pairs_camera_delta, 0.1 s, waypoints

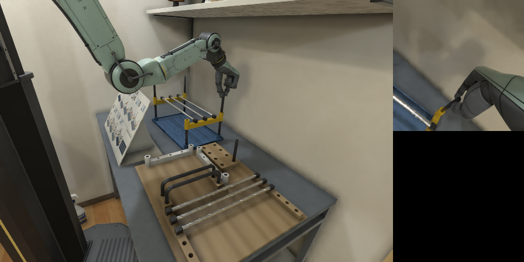R 132 -180 935, -1 86 50, 79 -30 53, 4, tips 19 39 149, 22 69 151, 8 54 76, -13 52 67. Base. Camera 524, 5 -88 -46

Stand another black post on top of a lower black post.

position x=+0 y=+0 z=+0 rotation rx=+0.1 ry=+0.0 rz=+0.2 grip=+5 thumb thumb_x=+0 thumb_y=-5 thumb_z=-1 index index_x=-1 index_y=+5 index_z=-1 middle middle_x=+0 middle_y=+0 middle_z=+1 ring ring_x=+0 ring_y=+0 ring_z=+1 | base forward=+0 left=+0 turn_left=+0.0
